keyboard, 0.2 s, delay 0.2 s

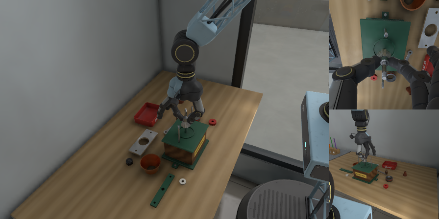R 43 588 668, 0 100 0, -88 -1 48, 12, tips 0 -18 176, 30 95 176, 0 17 178, -30 94 176. Camera 767, -4 63 77, 100 6 0

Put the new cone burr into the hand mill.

> f10 x12
